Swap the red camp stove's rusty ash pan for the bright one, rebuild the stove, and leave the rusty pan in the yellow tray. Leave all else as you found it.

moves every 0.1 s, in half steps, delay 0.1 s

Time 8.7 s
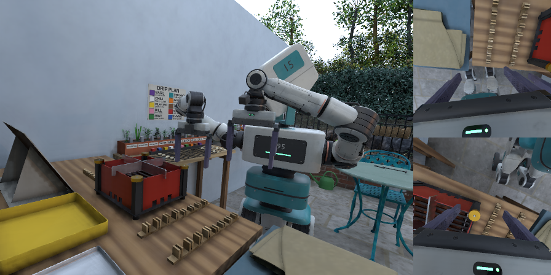C508 R491555452500600500590500456128e472496524 L541539410500600500410500544128e608499388

hold
R500494500 L500494500
R500482500e500482500 L500482500e500482500
R500466500e500464500 L500466500e500464500
R500454500e500456500 L500454500e500456500
R500448500e503454500 L500448500e499454504
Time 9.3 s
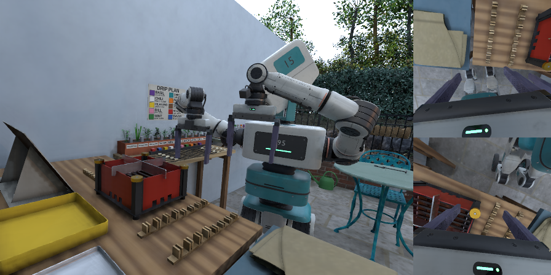C508 R491549452500600500590500456128e472492524 L541533410500600500410500543128e608495388

R500454500e501458499 L499454501e500458503
R500460500e500460500 L500460500e500460500
R500462500e500460500 L500462500e501460499
R500468500e497462500 L500468500e501464496
R500482500e497474500 L500482500e501476496
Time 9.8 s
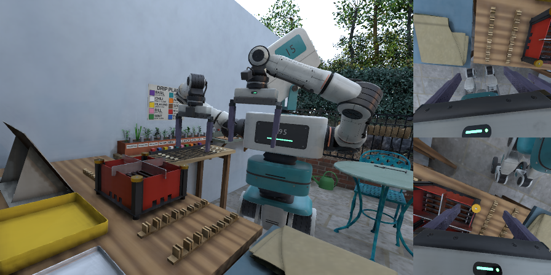C508 R491537452500600500590500456128e472478524 L541520410500600500410500544128e608481389

hold
hold
hold
hold
R500496500
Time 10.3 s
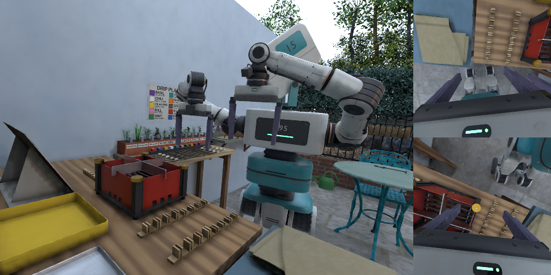C508 R491536452500600500590500456128e472477524 L541520410500600500410500543128e608480388

R500482500
R500466500
R500462500
R500468500
R500480500
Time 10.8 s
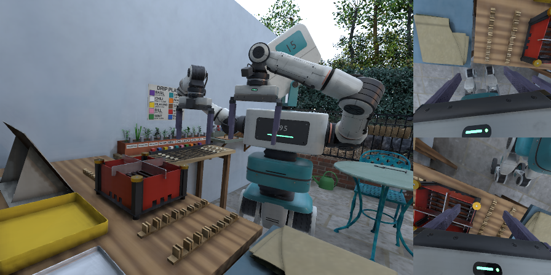C508 R491529452500600500590500456128e474474524 L541520410500600500410500543128e608480388

hold
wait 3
R499500501
R496500504499502499500
R493500504497506497500
R490500507497508497500e501506516
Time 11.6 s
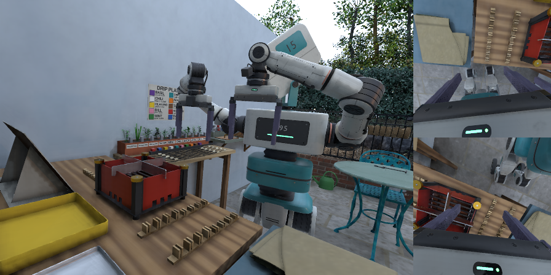C508 R491528452501600499589499455128e473475525 L541520410500600500410500544128e608480388

R489498508497508497500e501508521
R487498510496508496500e498516521
R484500510494510494500e498522524
R484502510493512493500e498524527
R486504511493512493500e497528525
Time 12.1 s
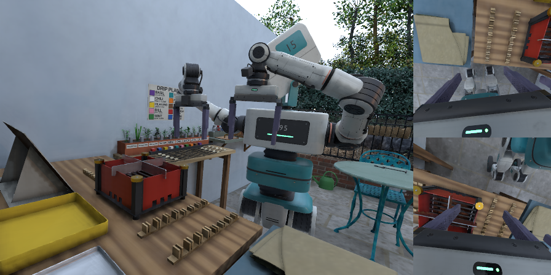C508 R487528455505600494585493448128e473480531 L541520410500600500410500543128e608480388

R486506511494512491500e496532524
R487508510494512489500e494538523
R490508507493512487500e494540520
R493510504492510489500e493544515
R494512500493508487500e490546510
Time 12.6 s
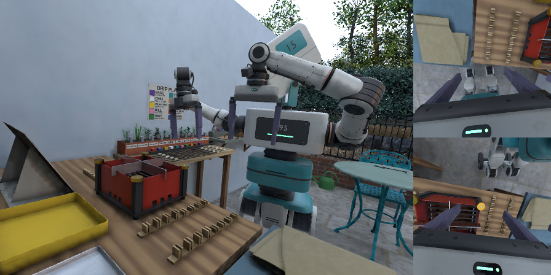C508 R484529457515598486577480439128e471492537 L541520410500600500410500543128e608480388

R497514497493506484500e490544504
R501516493493504484500e489548500
R509514489494502486500e486546491
R511514483496500487500e483544483
R513514479496496487500e480544474
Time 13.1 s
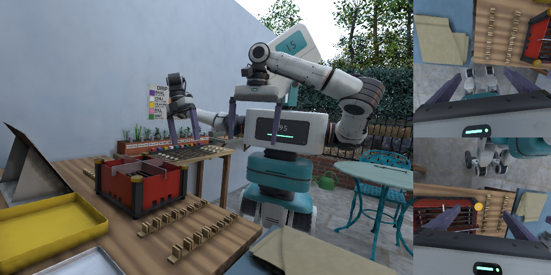C508 R484533455528594479570465438128e468504536 L541520410500600500410500544128e608480388

R519512476496494490500e479542470
R521510473497492491500e482536462
R524506471499490493500e481528455 Le499498501
R526504469501490496500e481522449
R527500468501488499500e482510445 Le503498500
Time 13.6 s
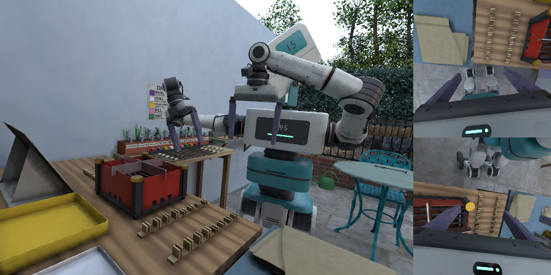C508 R489536448537590479571458444128e462514525 L541520410500600500410500543128e608480388

R527500468501486501500e485500448
R524496471501486504500e488492448 Le503496500
R524496473504488507500e489484449 Le497506500
R521494476504490510500e493478450 Le497510500
R519492479506490511500e496472453
